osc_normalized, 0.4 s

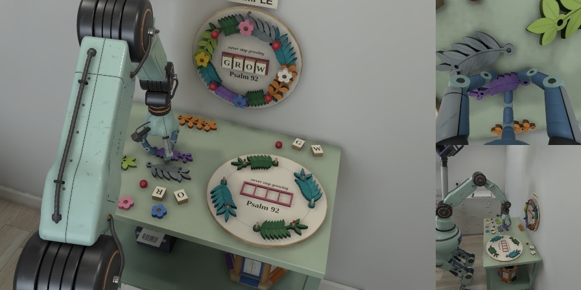R 496 97 13, 0 -1 -100, 76 65 0, 39, tips 0 -30 145, 23 13 144, -23 13 145. Base. Camera -280 -272 812, 72 19 -67, 29 -96 4

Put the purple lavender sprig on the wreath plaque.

[0.000, 0.000, 0.000, 0.000, 0.000, 0.000, 0.70, 0.000, 0.030, -0.008, -0.042, -0.024, -0.010, 0.045, -0.021, -0.017, 0.000, 0.000, 0.000]
